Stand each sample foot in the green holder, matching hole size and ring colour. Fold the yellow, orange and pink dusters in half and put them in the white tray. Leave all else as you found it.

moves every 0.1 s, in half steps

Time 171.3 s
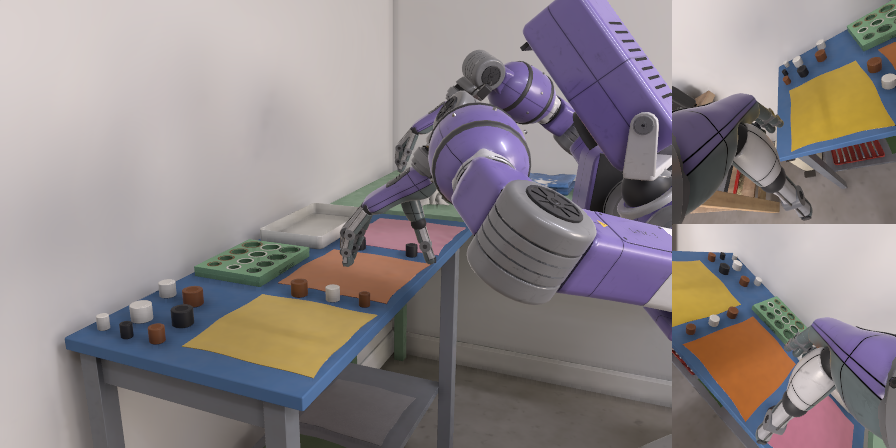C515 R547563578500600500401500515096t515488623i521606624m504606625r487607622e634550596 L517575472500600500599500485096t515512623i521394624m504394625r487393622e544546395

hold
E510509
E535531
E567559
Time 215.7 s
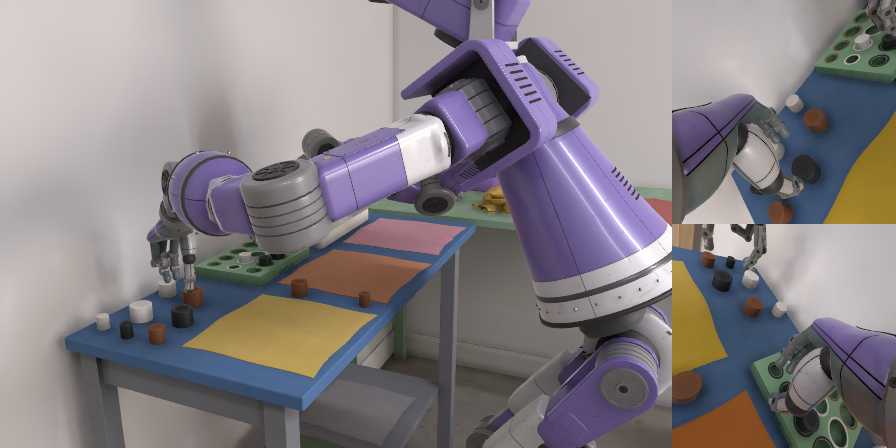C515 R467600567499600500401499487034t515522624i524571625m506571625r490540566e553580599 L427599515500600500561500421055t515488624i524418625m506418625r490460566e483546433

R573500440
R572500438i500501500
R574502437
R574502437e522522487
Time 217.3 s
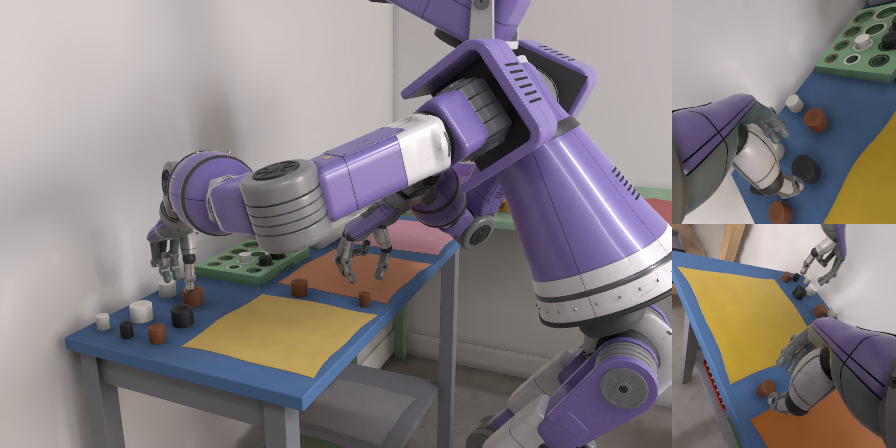C515 R511604530500600501401500486035t515522624i524572625m506571625r490540566e570596587 L427599515500600500561500421055t515488624i524418625m506418625r490460566e483546433

hold
R500516500
R500534500e519502512
R500540500
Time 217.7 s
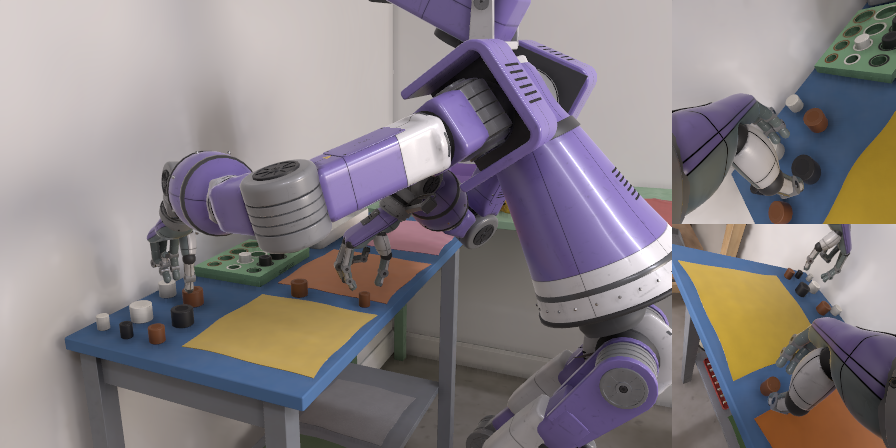C515 R511608530500600501401500486035t515522624i524572625m506571625r490540566e572596588 L427599515500600500561500421055t515488624i524418625m506418625r490460566e483546433

R498538501
R500524500
hold
R500500500
hold
Rt500502501i500497500m500497500
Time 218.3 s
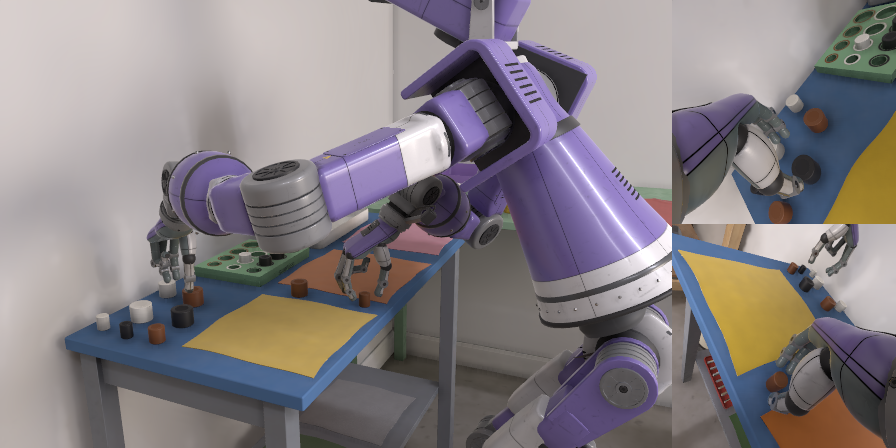C515 R511613530500600500401500486034t515522624i524572625m506571625r490540566e575597589 L427599515500600500561500421055t515488624i524418625m506418625r490460566e483546433

Rt500504501i500495500m500495500
Ri500495500
Rt500505500i500494500m500495500
Rt500506500i500494500m500495500
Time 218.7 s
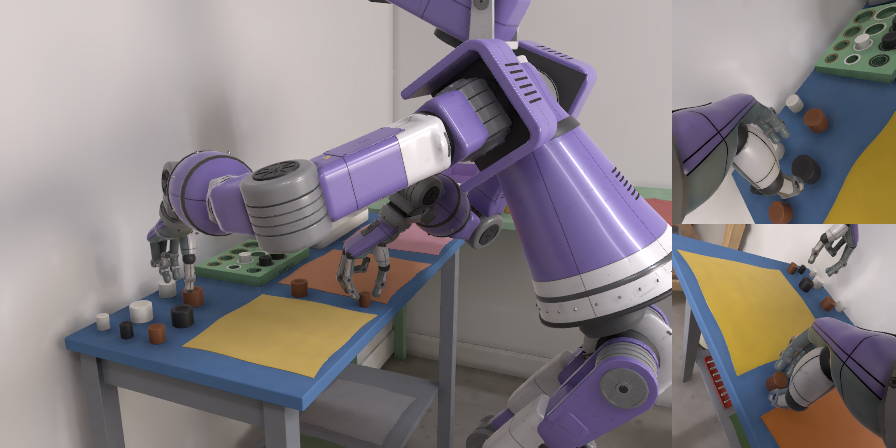C515 R511613531500600500401500486023t515527625i524565626m506565625r490540566e575597589 L427599515500600500561500421055t515488624i524418625m506418625r490460566e483546433

Rt500506500i500494500m500495500
Rt500505500i500494500m500495500
Rt500501500i500498500m500495500
Rt500504499i499498499m500499499
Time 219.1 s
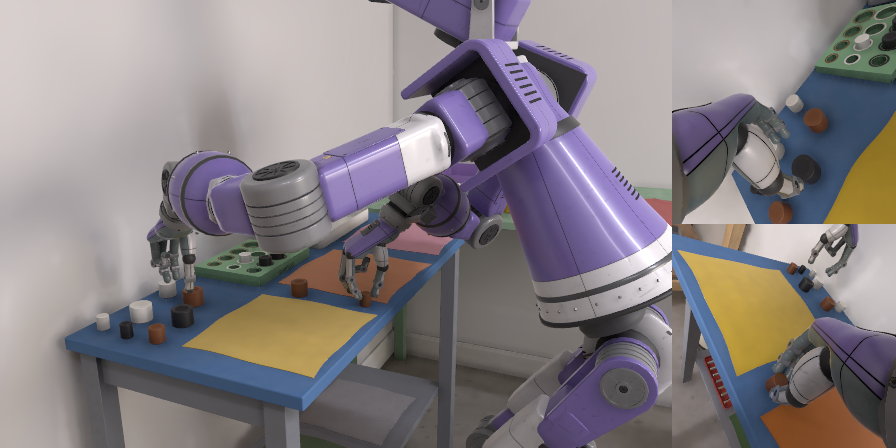C515 R511613531500600500401500486017t515530625i524561626m506561626r490540566e575597589 L427599515500600500561500421055t515488624i524418625m506418625r490460566e483546433

Rt500510497i499496498m500498498r500500499
Rt501516495i499493497m500496497r500500497
Rt501512496i499494498m500496498
Rt501510497m500495498r500500497
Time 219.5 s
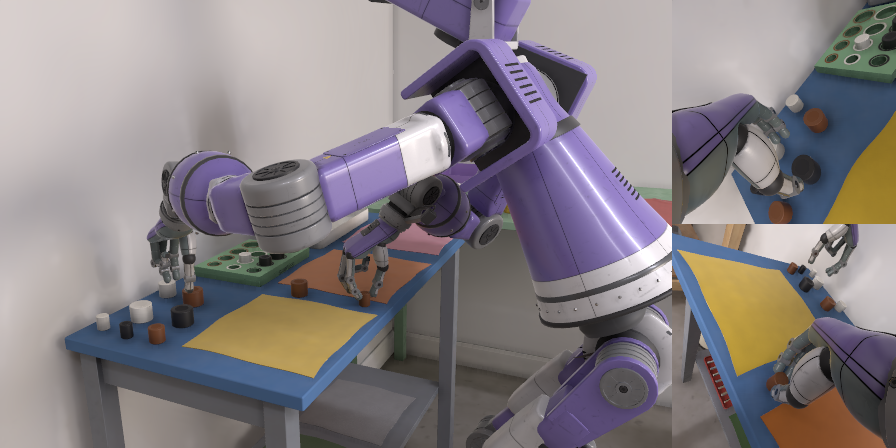C515 R511613531500600500401500486014t515532624i524562625m506562625r490540563e575597589 L427599515500600500561500421055t515488624i524418625m506418625r490460566e483546433

Rr500500497
hold
Rt502511497r500500497
hold
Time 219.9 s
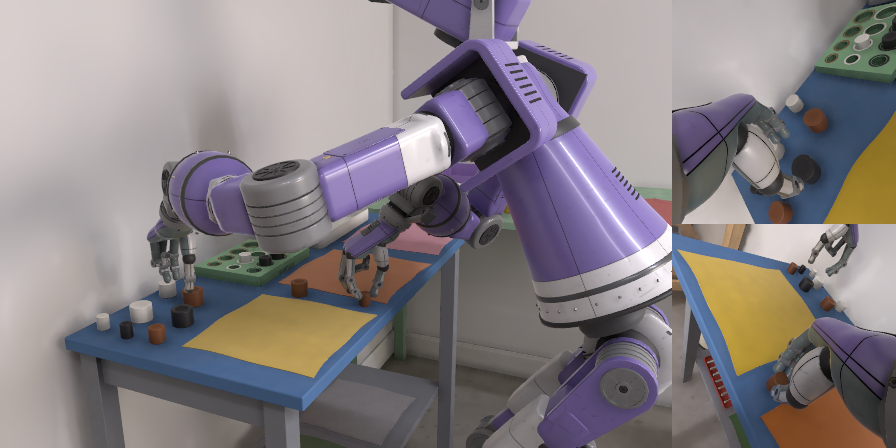C515 R511613531500600500401500486015t515532624i524562625m506562625r490540560e575597589 L427599515500600500561500421055t515488624i524418625m506418625r490460566e483546433

R500498500r500501497
R500486500
R500472500
R500460500i499493498r500501498
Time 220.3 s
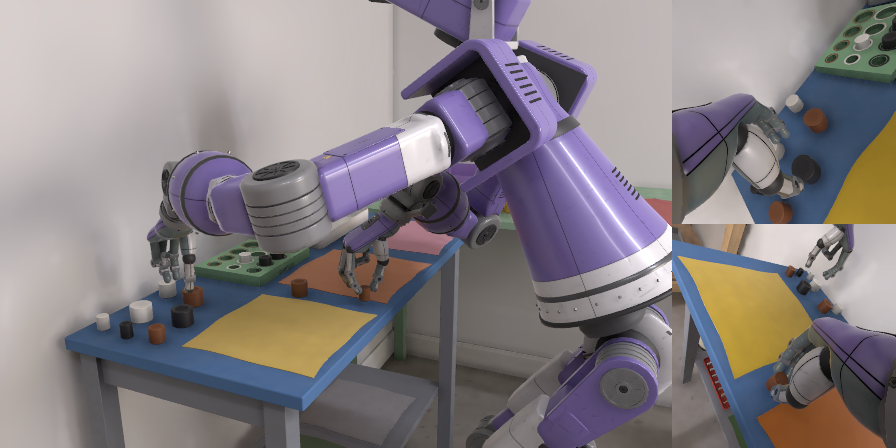C515 R511609531500600500401500486015t515532624i524562625m506561625r490541557e574597588 L427599515500600500561500421055t515488624i524418625m506418625r490460566e483546433

R497454502
R488454507t501512497r500501499e462488499
R476456514m500494498r500501499e451476515
R459470525e456466531
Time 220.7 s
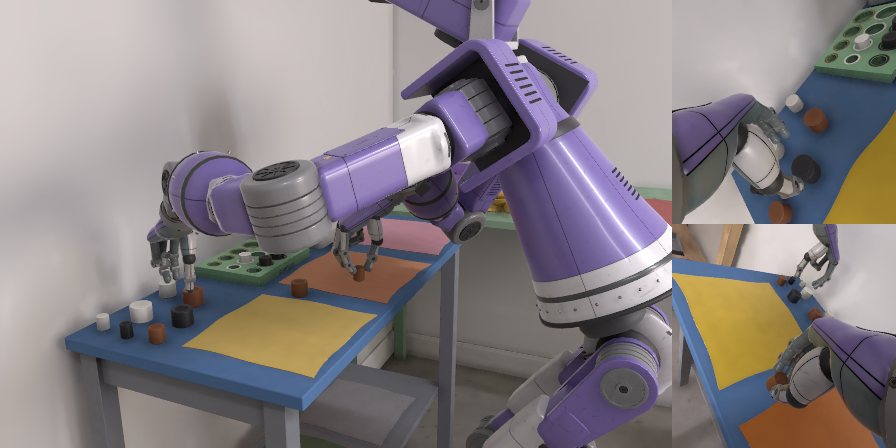C515 R507600533500600500401500486014t515532624i524561625m506561625r490543556e566594589 L427599514500600500561500421055t515488624i524418625m506418625r490460566e483546433

R445486533t502513496e469470530
R438496540e479478524
R434500542i498493498e484482519
R431498544t502514496i498492498e483480518
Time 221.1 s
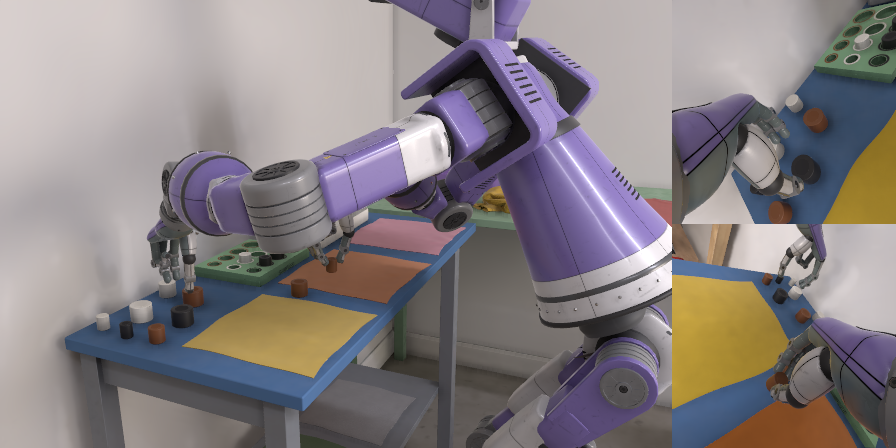C515 R493599541501600501401501486014t515532624i524562625m506561625r490543555e560588594 L427598515500600500561500421055t515488624i524418625m506418625r490460566e483546433

R429498545m500493497e480478517
R426500547
R424500548
R426500547
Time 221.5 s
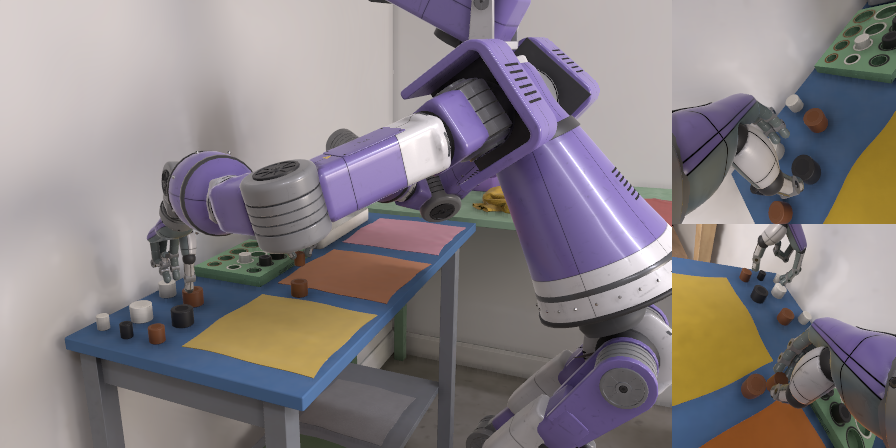C515 R477599551501600500401501486014t516532624i524562626m507561625r490543555e554583597 L427599515500600500561500421055t515488624i524418625m506418625r490460566e483546433

R424500548
R422500549
R423500546
R426500544
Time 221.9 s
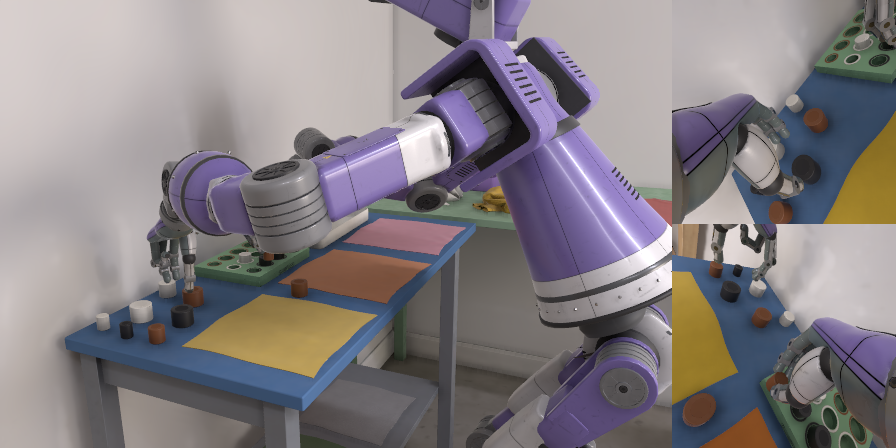C515 R461599561501600500401501486014t516532624i524562626m507561625r490543555e547577597 L427599515500600500561500421055t515488624i524418625m506418625r490460566e483546433

R427498546
R429500545
R431500541
R435500539
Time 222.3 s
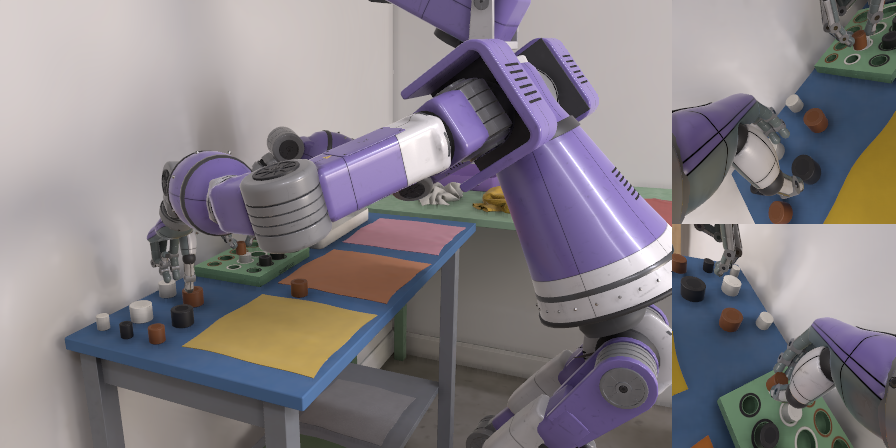C515 R445599571501600500401501486014t516532624i524562626m507561625r490543555e539570595 L427599515500600500561500421055t515488624i524418625m506418625r490460566e483546433

R440500536
R445500533
R449502531
R459512525
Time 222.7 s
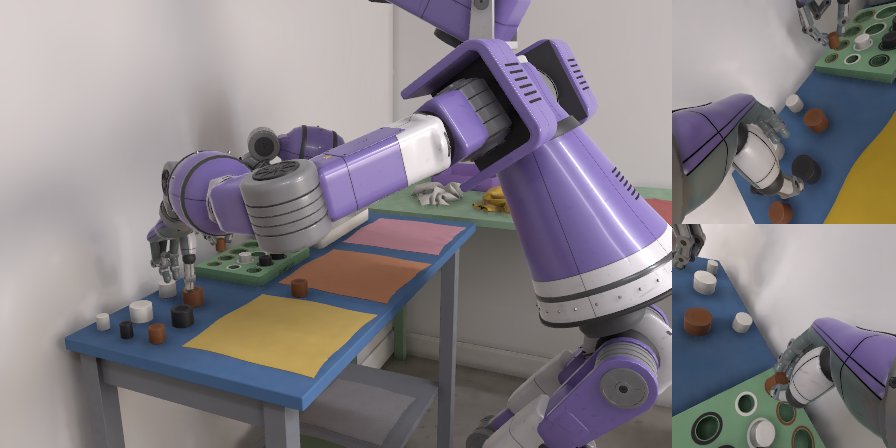C515 R434599578501600500401501487014t516532624i524562626m507561625r490543555e531561591 L427599515500600500561500421055t515488624i524418625m506418625r490460566e483546433

R466520521e476466487
R479528512e486478497
R493528504e496492500
R500520500e501500502
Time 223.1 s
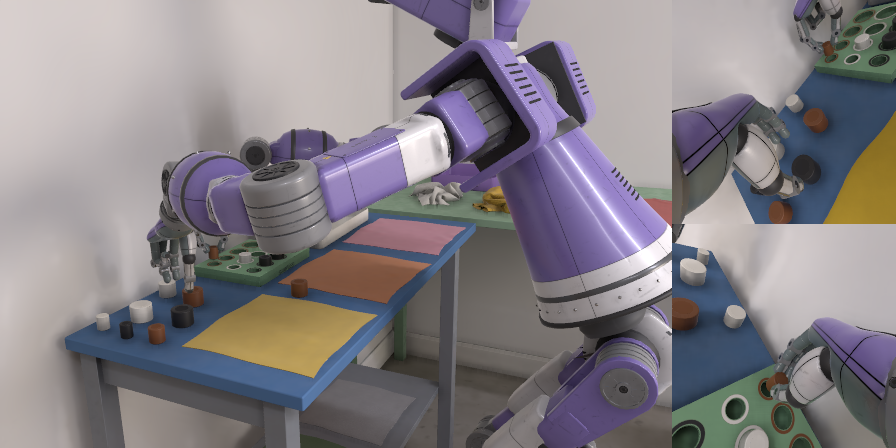C515 R430604580500600501401500486014t516532624i524562626m507561625r490543555e528556589 L427598515500600500561500421055t515488624i524418625m506418625r490460566e483546433

hold
hold
hold
R500502500
R500506500
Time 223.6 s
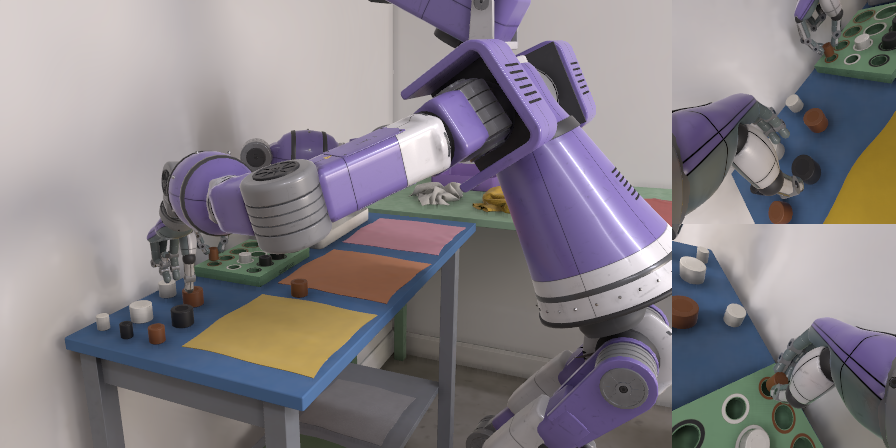C515 R430605580500600501401500487014t516532624i524562626m507561625r490543555e528556589 L427599515500600500561500421055t515488624i524418625m506418625r490460566e483546433

R500508500
R500510500e499496503
R500510500e500494504
R500510500e499496503
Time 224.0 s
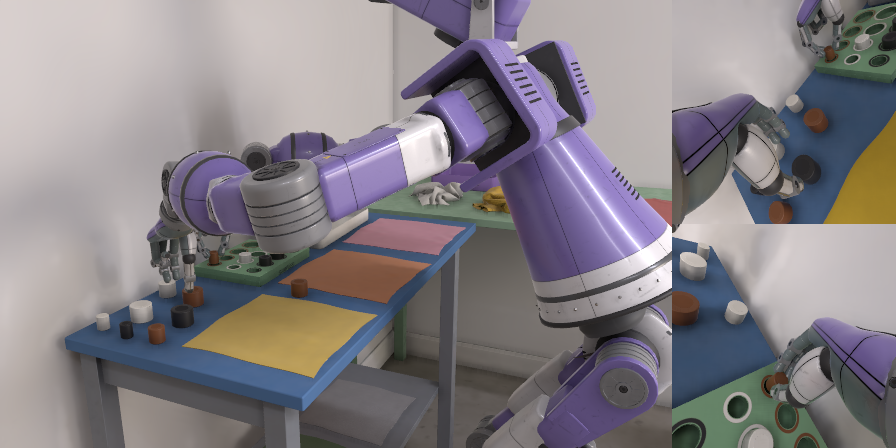C515 R430607580500600501401500487014t516532624i524562626m507561625r490543555e528556589 L427598515500600500561500421055t515488624i524418625m506418625r490460566e483546433

R500510500e498496501
R500510500e498496501
R498510501e498498501
R500510500
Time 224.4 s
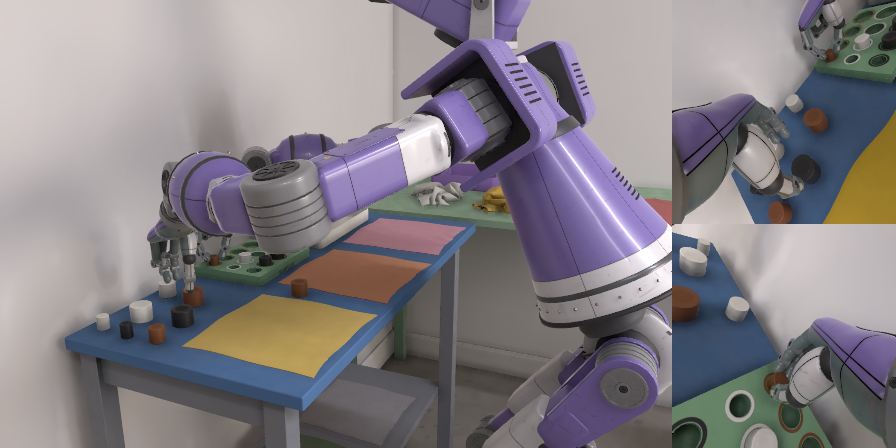C515 R430610580500600501401500487014t516532624i524562626m507561625r490543555e528555589 L427599515500600500561500421055t515488624i524418625m506418625r490460566e483546433

R500508500
R500506500
R500506500
hold
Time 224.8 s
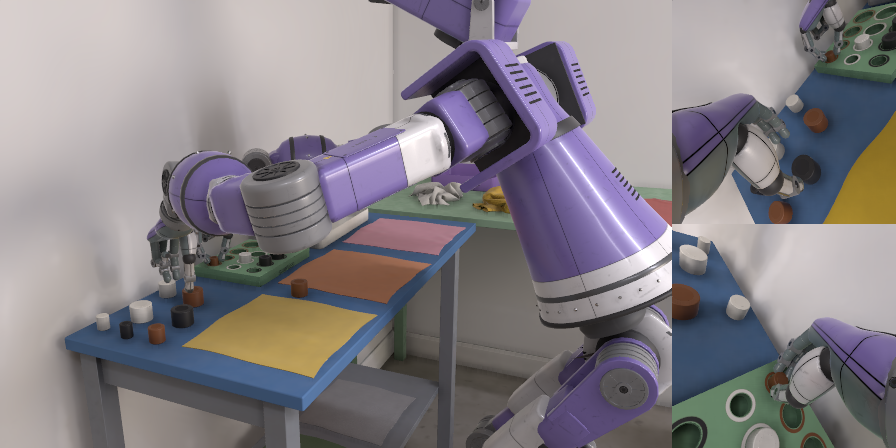C515 R430610580500600501401500487014t516532624i524561626m507561625r490543555e528556589 L427598514500600500561500421055t515488624i524418625m506418625r490460566e483546433

R500500500
hold
hold
hold
hold
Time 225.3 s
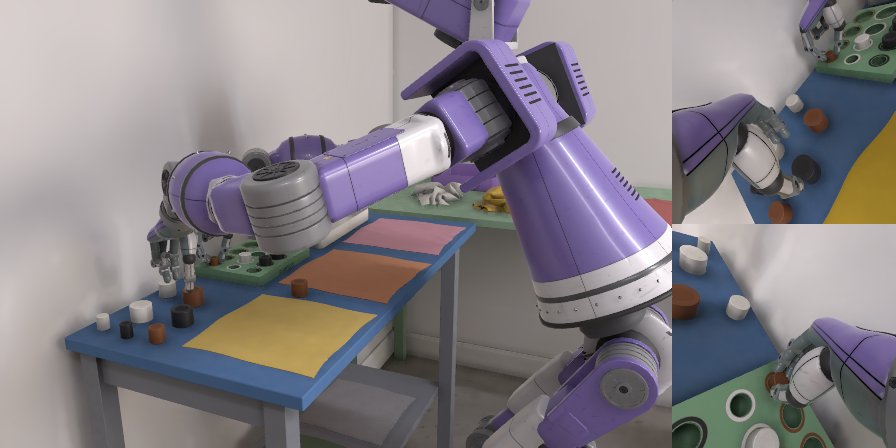C515 R430610580500600500401500487014t516532624i524561626m507561625r490543555e527556589 L427599514500600500561500421055t515488624i524418625m506418625r490460566e483546433

hold
Rt501513496i499493498m499494498
Rt500506499i500497499m500497499
Rt500499500i500501500m501500500
Rt500499500m501501500
Rt500499500i499502500m500502500
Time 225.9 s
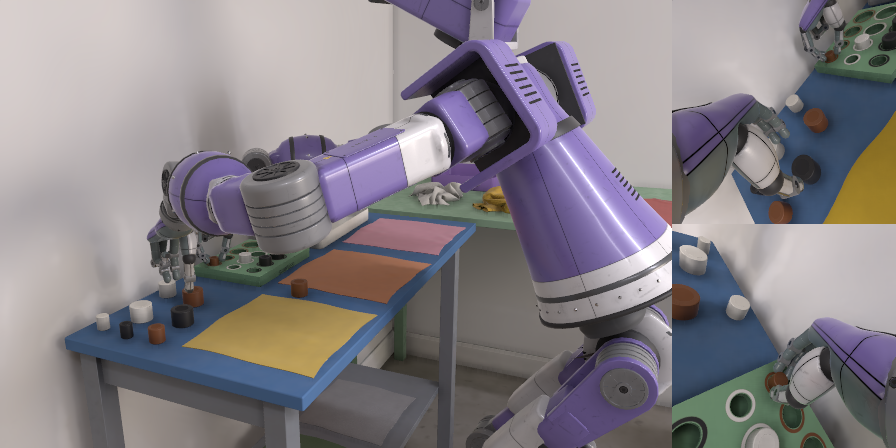C515 R430610580500600500401500487017t515530625i524563626m507562625r490543555e527556589 L427599515500600500561500421055t515488624i524418625m506418625r490460566e483546433

Rt500498500i500502500m500502500
Rt500496500i500504500m500504500
Rt500495500i500505500m500505500r500498505
Rt500497500i500503500r500499506
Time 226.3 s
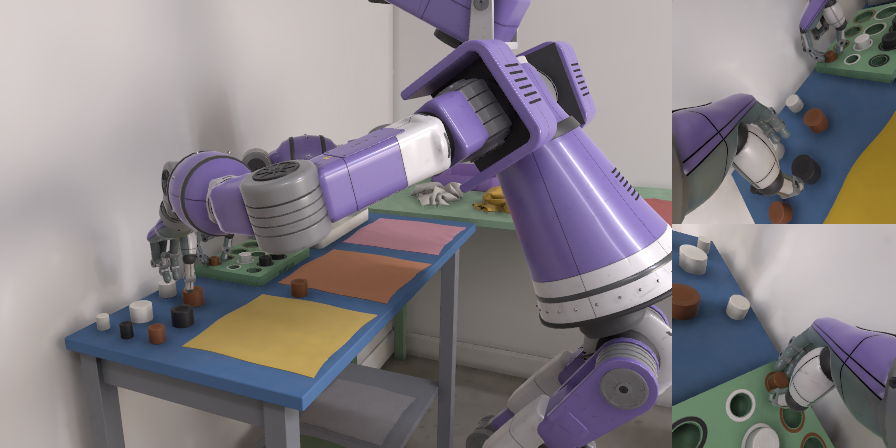C515 R430610580500600501401500487026t515526625i524568626m507567625r490541558e528556589 L427599515500600500561500421055t515488624i524418625m506418625r490460566e483546433

Rr500500507
Rr500499506
hold
Rr500499503
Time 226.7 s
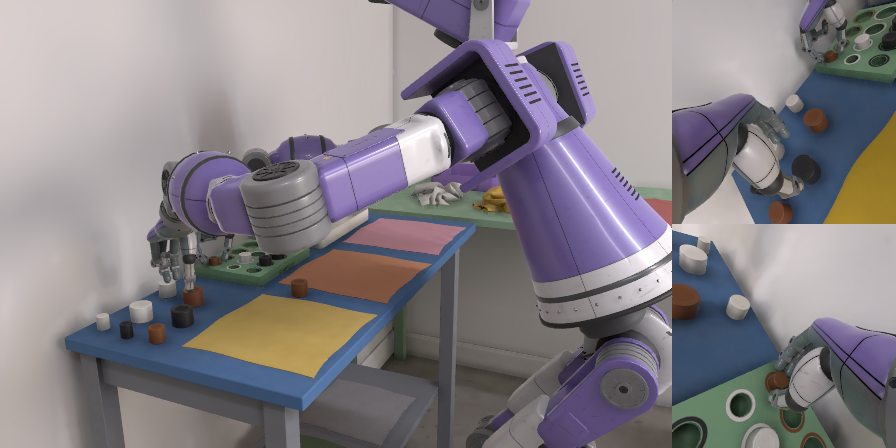C515 R430610580500600501401500487028t515525625i524568626m507568625r490540566e528556589 L427599515500600500561500421055t515488624i524418625m506418625r490460566e483546433

hold
hold
R500486500t500497500i500503500m500503500
R502470499t500492500i500508500m500508500
R507456496t500490500i500510500m500510500
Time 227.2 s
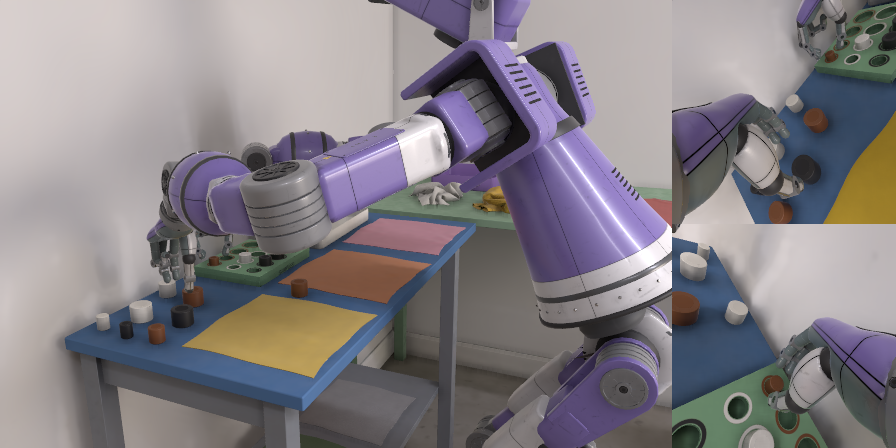C515 R430606580500600501401500487038t515521625i524573626m507573625r490540566e528555590 L427599515500600500561500421055t515488624i524418625m506418625r490460566e483546433

R514456492
R530466480
R548480467
R560494459
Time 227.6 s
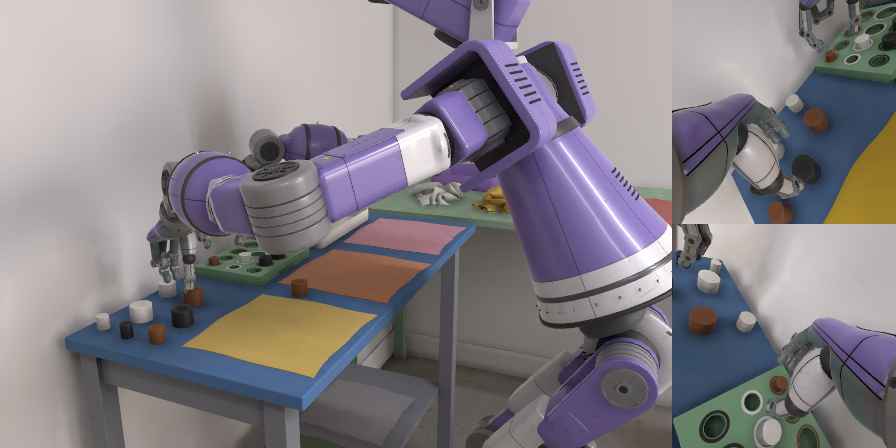C515 R436600576500600501401500487048t515515625i524578626m507579625r490540566e533557597 L427599515500600500561500421055t515488624i524418625m506418625r490460566e483546433

R564500455
R569502452e536526529
R570502449
R571502448
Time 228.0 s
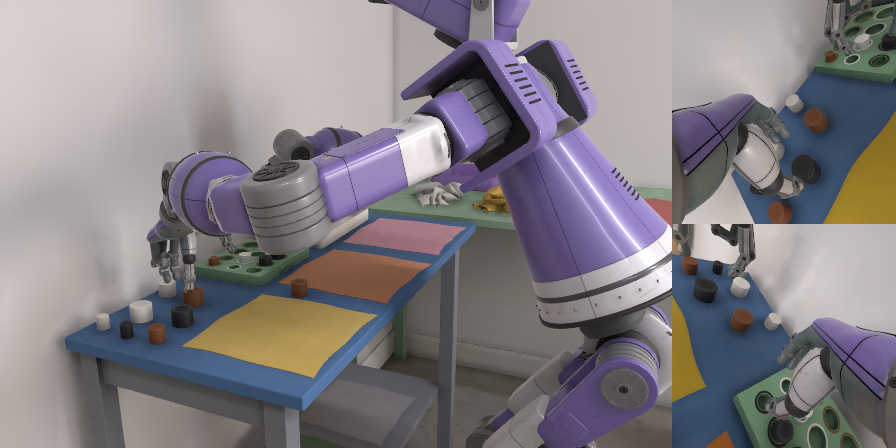C515 R453600564499600501401499487048t515515625i524578626m507579625r490540566e541563604 L427599515500600500561500421055t515488624i524418625m506418625r490460566e483546433

R570502449
R571502451
R567500453
R562500456
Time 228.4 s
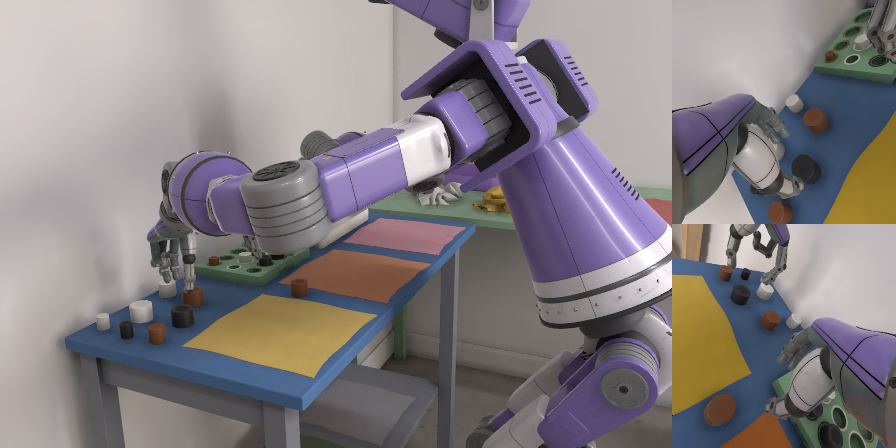C515 R468600554499600501401499487048t515515625i524578626m507579625r490540566e547569606 L427599515500600500561500421055t515488624i524418625m506418625r490460566e483546433

R557502459497498499500e515512502
R552504462
R544510469499500498500
R527520479
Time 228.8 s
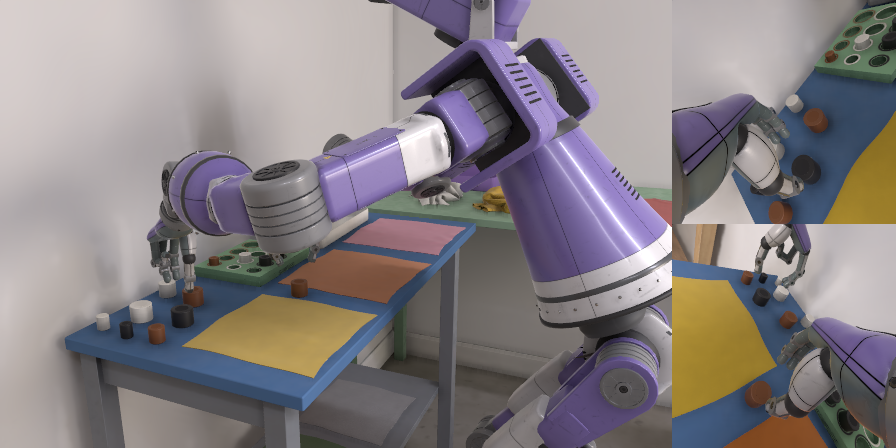C515 R478601547499600500401499486048t515515625i524578626m507579625r490540566e550572606 L427598515500600500561500421055t515488624i524418625m506418625r490460566e483546433

R513526490
R505518497
hold
R500502500
hold
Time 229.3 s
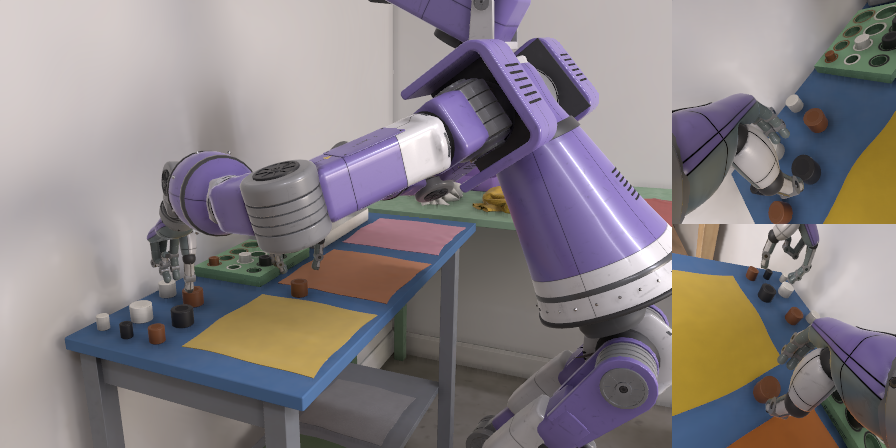C515 R479604546500600500401500486048t515515625i524578626m507579625r490540566e551574605 L427599515500600500561500421055t515488624i524418625m506418625r490460566e483546433

R500504500
R500516500
R500532500
R498540501
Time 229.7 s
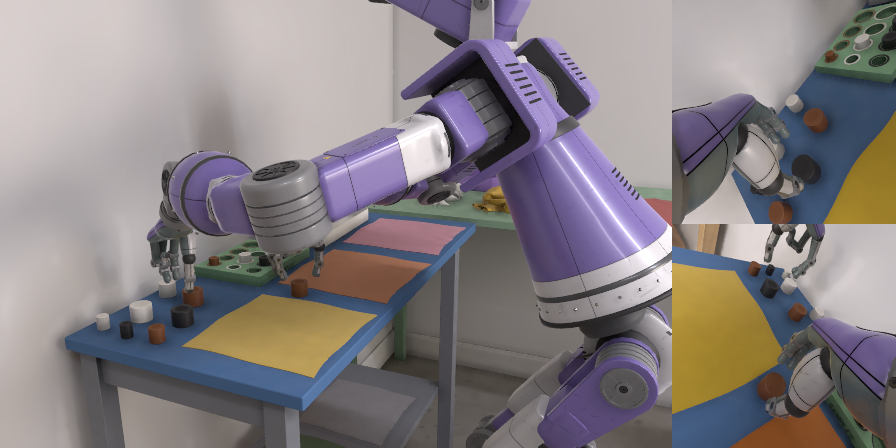C515 R479609546500600500401500486048t515515625i524578626m507579625r490540566e553576605 L427599515500600500561500421055t515488624i524418625m506418625r490460566e483546433

R498536501
R500524500
hold
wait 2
Rt500507500i500494500m499495500
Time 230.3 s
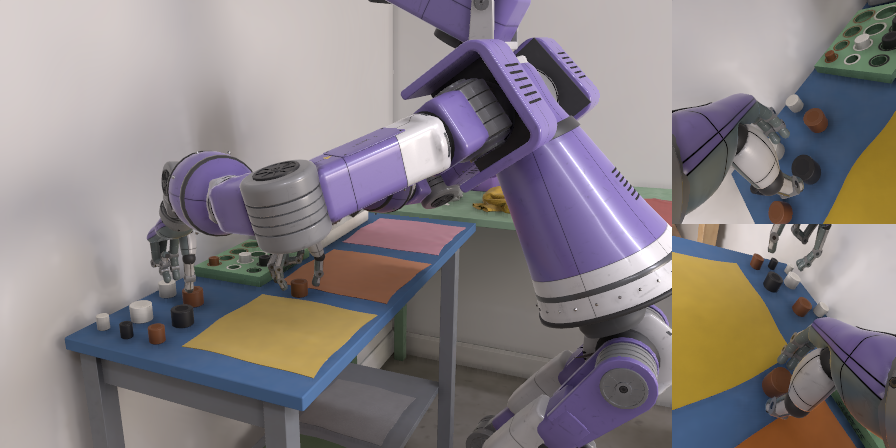C515 R479613546500600500401500486048t515515625i524578626m507579625r490540566e554578604 L427599515500600500561500421055t515488624i524418625m506418625r490460566e483546433

hold
Ri500494500m500495500
Rt500505500i500493500m500495500
Rt500505500i500493500m500495500
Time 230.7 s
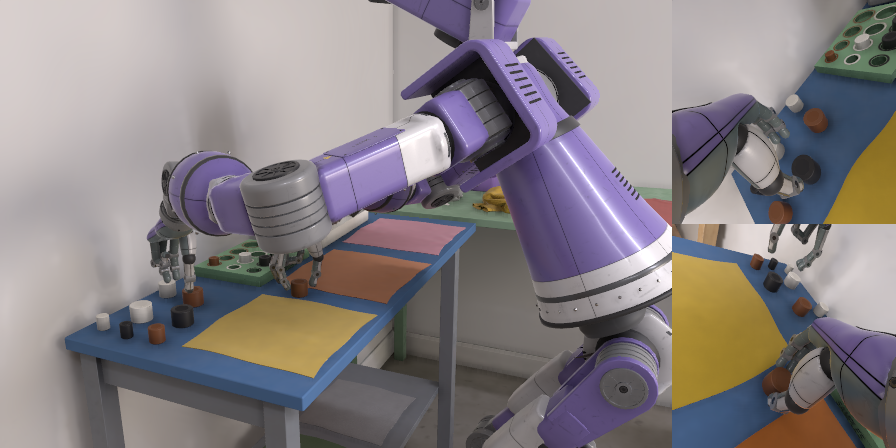C515 R479613546500600500401500486035t515522625i524571626m506573625r490540566e554578604 L427599515500600500561500421055t515488624i524418625m506418625r490460566e483546433

Rt500505500i500493500m500495500
Rt500501499i500498499m500495500
Rm500495500
Rt500505499i499495499m500499500
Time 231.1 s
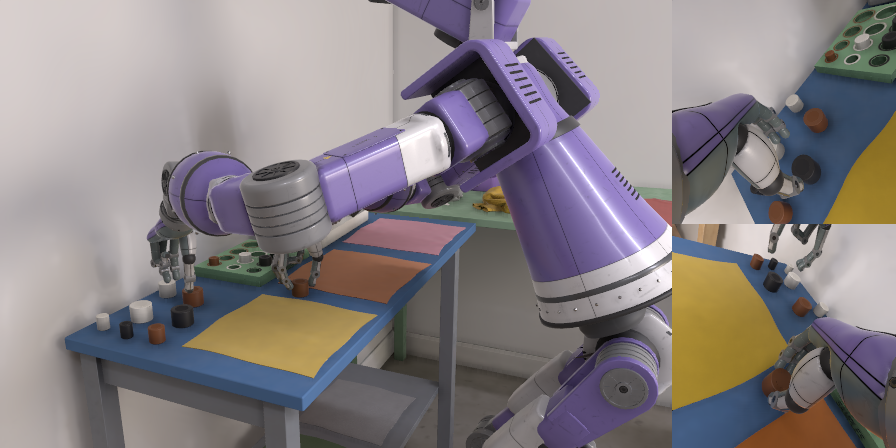C515 R479613546500600500401500486029t515523625i524567625m506567626r490540566e554578604 L427599515500600500561500421055t515488624i524418625m506418625r490460566e483546433

Rt501511498i499493499m500499499r500500499
Rt501515497i499492499m500497498r500500497
Rt501513497
Rm500496498r500500497
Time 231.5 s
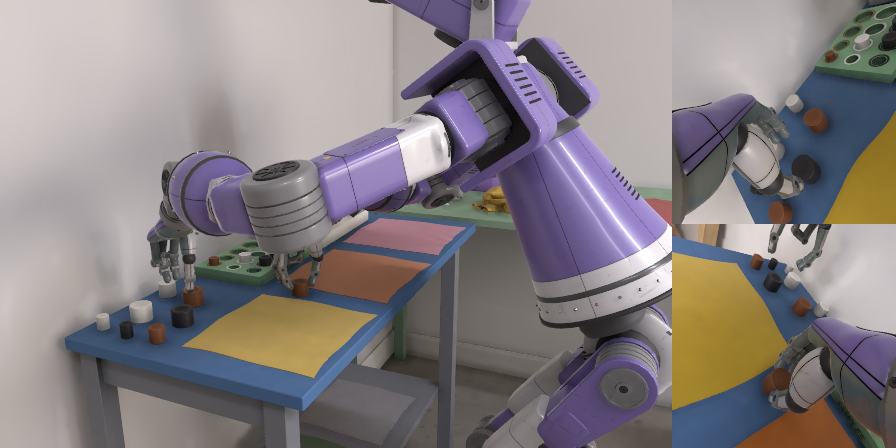C515 R479613546500600500401500486027t515525624i524566626m506568625r490541564e554578604 L427599515500600500561500421055t515488624i524418625m506418625r490460566e483546433

Ri499492498r500500497
hold
Rr500500497
hold
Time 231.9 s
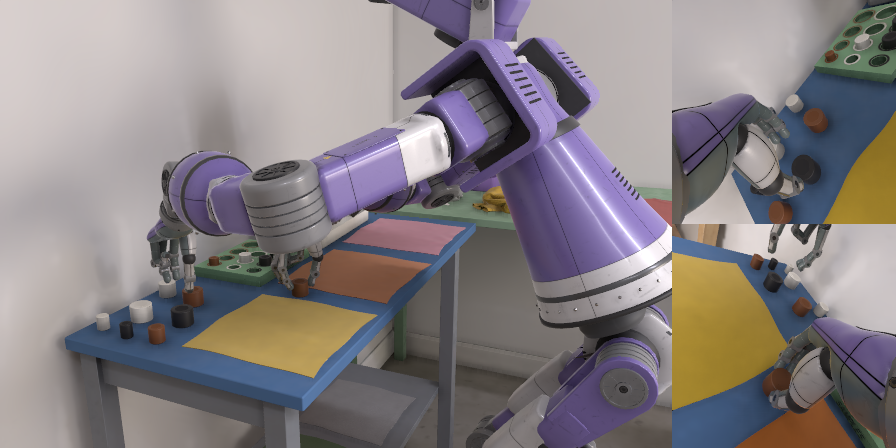C515 R479613546500600499401500486027t515525624i524566626m506568625r490541560e554578604 L427599515500600500561500421055t515488624i524418625m506418625r490460566e483546433

R500492500r500501497
R500476500
R500460500
R498452501t502512498r500501498e482476509
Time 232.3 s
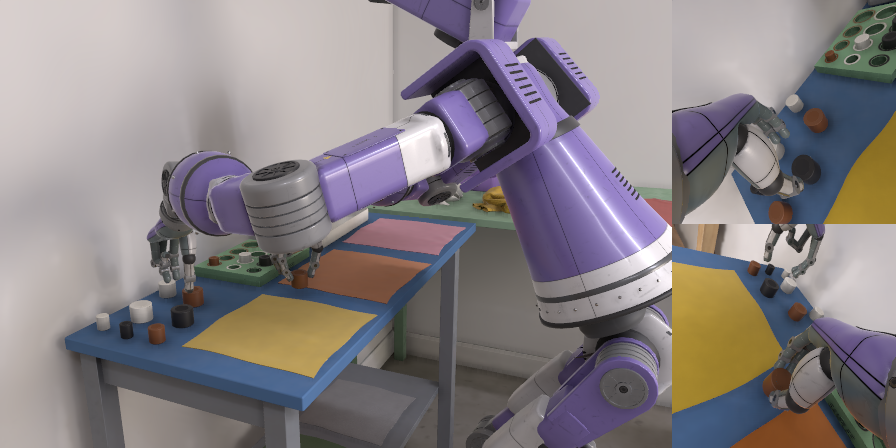C515 R479607546500600499401500486027t515525624i524566626m506568625r490542557e553576604 L427599515500600500561500421055t515488624i524418625m506418625r490460566e483546433

R492450510
R480454528
R468466547
R461486559
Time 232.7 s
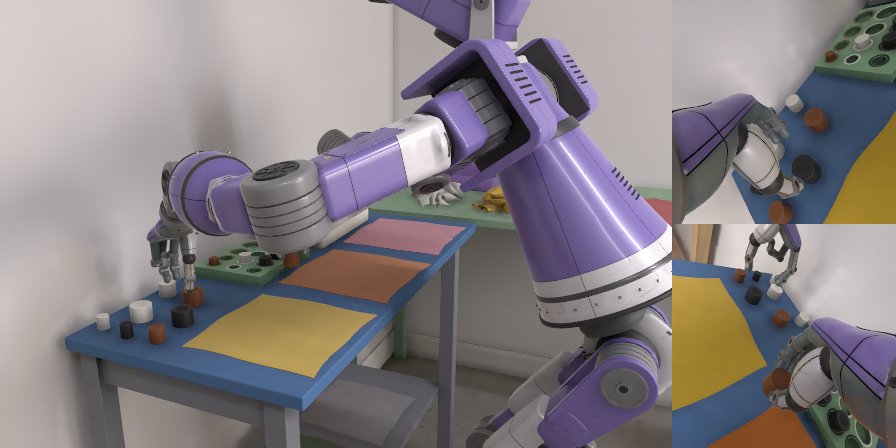C515 R474599553500600500401500486027t515525625i524566626m506568625r490542556e550570608 L427599515500600500561500421055t515488624i524418625m506418625r490460566e483546433

R454496567
R451500574t502514497i498491498m500495499r500501500
R448498576t502515496i498490497m500494498
R446500577t503516496
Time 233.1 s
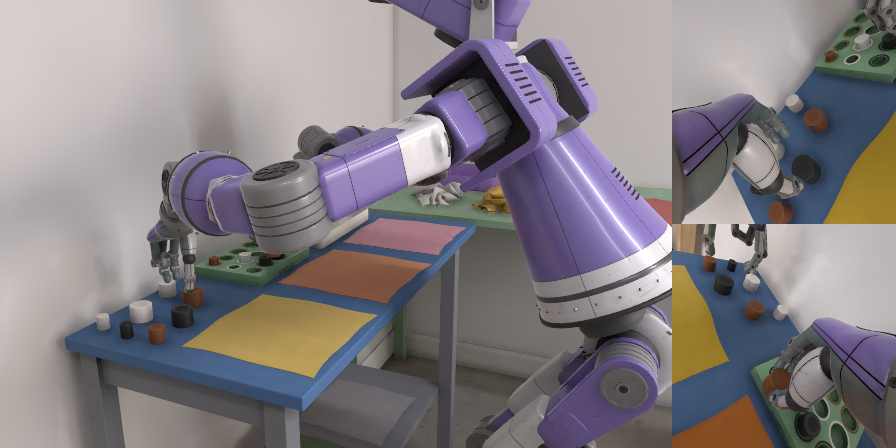C515 R463599569500600499401500486026t515525625i524566626m506567625r490543556e550566611 L427599515500600500561500421055t515488624i524418625m506418625r490460566e483546433

R448500576
R449500575
R451500574t502516496e481474504
R452500568
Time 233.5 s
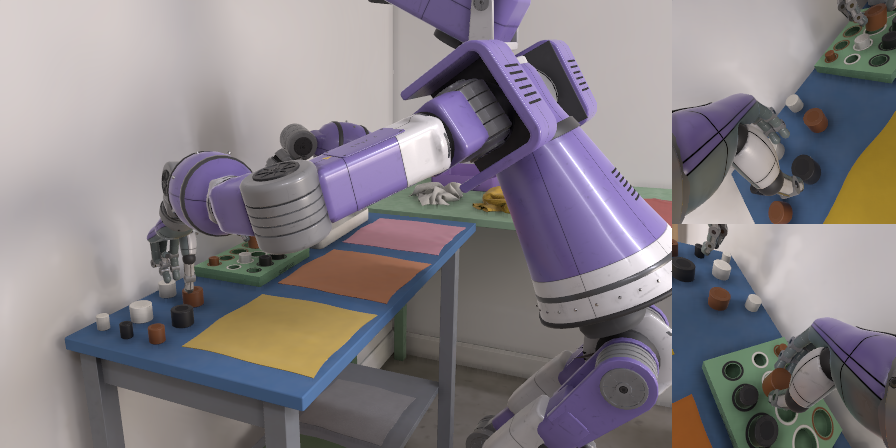C515 R452599585500600499401500486026t515525625i524566626m506567625r490543556e546561611 L427599515500600500561500421055t515488624i524418625m506418625r490460566e483546433

R454498567
R457498561
R463504555
R468512547
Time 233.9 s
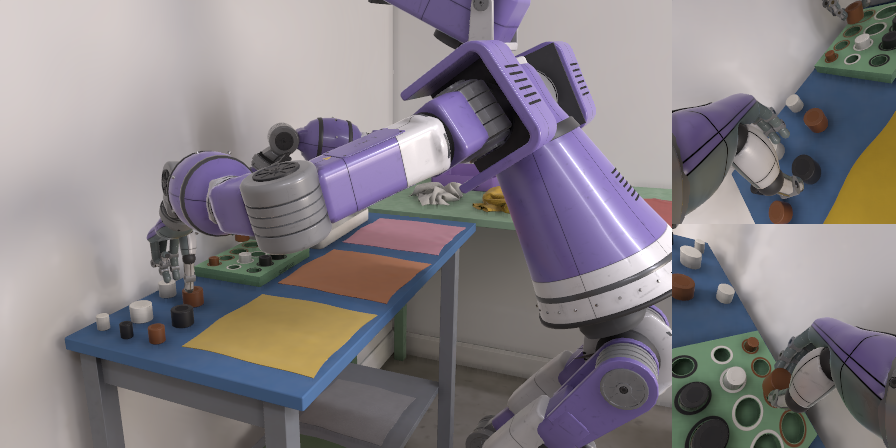C515 R443599597500600499401500486026t515525625i524566626m506567625r490543556e541557609 L427598514500600500561500421055t515488624i524418625m506418625r490460566e483546433

R477524532
R489530516
R498528504
hold
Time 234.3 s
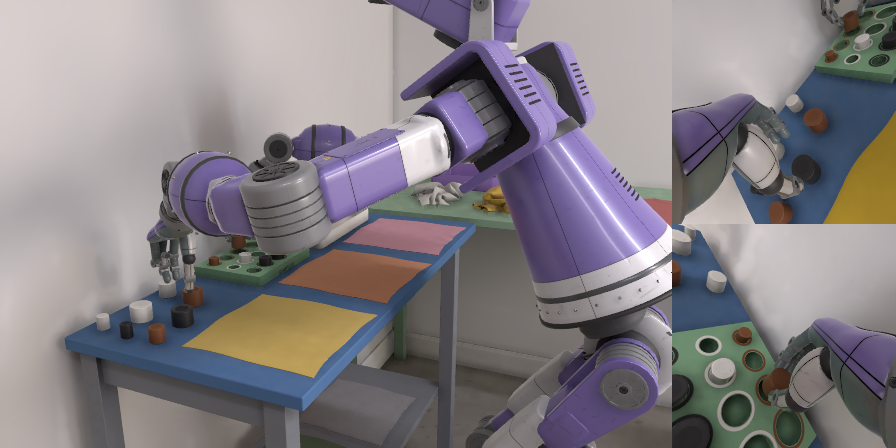C515 R441605601500600499401500486026t515525625i524566626m506567625r490543556e538557606 L427599515500600500561500421055t515488624i524418625m506418625r490460566e483546433

hold
R500500500
hold
R500502500
R498506501
R498510501
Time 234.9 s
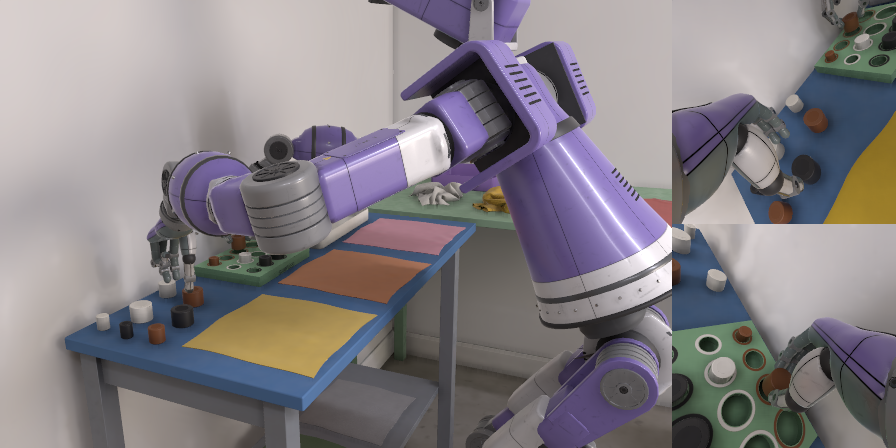C515 R441605601500600500401500486026t515525625i524566626m506567625r490543556e538557606 L427599515500600500561500421055t515488624i524418625m506418625r490460566e483546433

R500510500
R500510500
R500510500
R500510500
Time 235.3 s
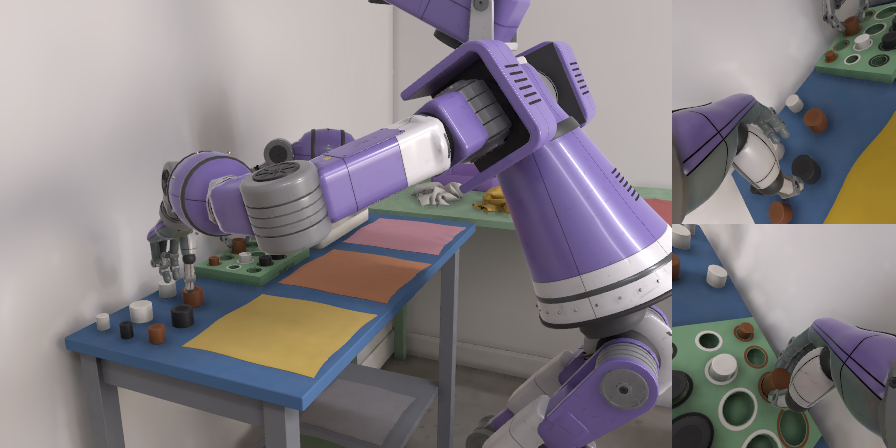C515 R441608601500600499401500486026t515525625i524566626m506567625r490543556e538558605 L427599515500600500561500421055t515488624i524418625m506418625r490460566e483546433

R500510500
R500510500
R500508500
R500508500
